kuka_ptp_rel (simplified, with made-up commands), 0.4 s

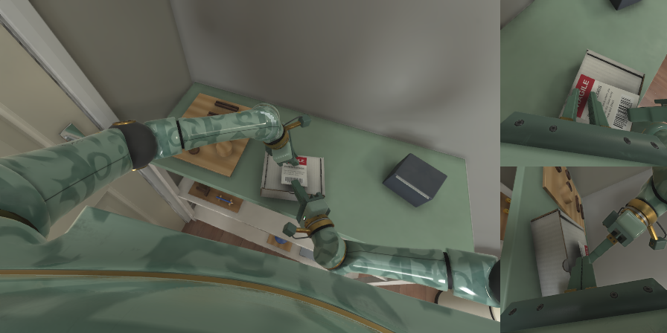R joints 41 32 -109 95 -46 -66 53, 388 -41 84, 83 52 -21, 22 4 97, 0. L joints 50 16 -75 74 77 -60 -5, 477 -23 82, 16 -49 -86, -95 -30 -1, 18. Torso joints 484. Base. Head 15 60. Camera 90 17 664, 48 13 -87, 26 -97 0

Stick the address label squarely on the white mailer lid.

R: PTP_REL {A1 -0.10, A2 0.03, A3 0.01, A4 0.04, A5 -0.07, A6 -0.09, A7 0.04}
R: GRIP(9.1)
L: PTP_REL {A1 -0.10, A2 0.17, A3 0.00, A4 0.18, A5 -0.07, A6 0.07, A7 -0.01}
L: GRIP(18.3)
